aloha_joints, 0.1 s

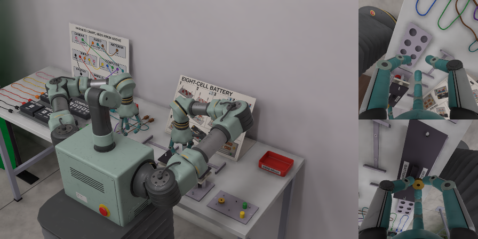R joints 106 13 -107 105 -104 88 73, 433 0 144, 0 0 -100, -99 17 0, 22, tips 0 -18 146, 16 10 147, -17 10 146. L joints 93 58 -88 116 -124 114 80, 435 294 160, 0 0 -100, 50 87 0, 35, tips 0 26 146, 22 -13 146, -22 -13 146. Torso joints 342. Base. Camera -717 -860 1263, 67 51 -55, 59 -81 -3
[1.631, 1.020, -1.541, 2.026, -2.165, 1.992, 1.400, 0.25, 0.000, 0.026, 0.146, 0.022, -0.013, 0.146, -0.022, -0.013, 0.146, 1.841, 0.220, -1.863, 1.835, -1.818, 1.532, 1.272, 0.15, 0.000, -0.018, 0.146, 0.016, 0.010, 0.147, -0.017, 0.010, 0.146, 0.342, 0.000, 0.000, 0.000]

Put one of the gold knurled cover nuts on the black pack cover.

[1.631, 1.019, -1.540, 2.027, -2.165, 1.992, 1.401, 0.25, 0.000, 0.027, 0.146, 0.022, -0.013, 0.146, -0.022, -0.013, 0.146, 1.819, 0.048, -1.840, 1.645, -1.795, 1.551, 1.250, 0.05, 0.000, -0.014, 0.145, 0.010, 0.005, 0.144, -0.011, 0.007, 0.144, 0.342, 0.000, 0.000, 0.000]
